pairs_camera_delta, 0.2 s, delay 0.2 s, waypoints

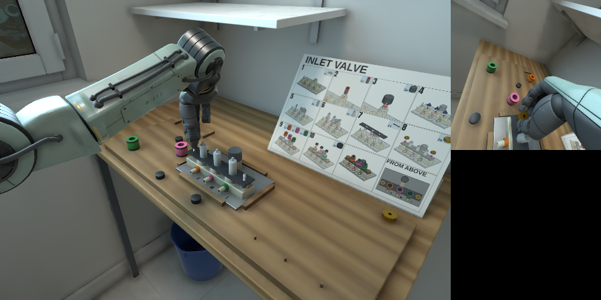R -83 -32 716, 0 87 50, -15 -49 86, 16, tips 20 37 149, 31 71 150, 8 73 150, -13 52 67. Base. Camera 448, -2 -86 -52

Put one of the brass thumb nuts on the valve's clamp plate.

position x=+0 y=+9 z=+6 rotation rx=+1.3 ry=+0.6 rz=-0.7 grip=-14 thumb thumb_x=+2 thumb_y=+10 thumb_z=-2 index index_x=-1 index_y=-6 index_z=-2 middle middle_x=+0 middle_y=-3 middle_z=-1 ring ring_x=+0 ring_y=+0 ring_z=+0 | base forward=+0 left=+0 turn_left=+0.0
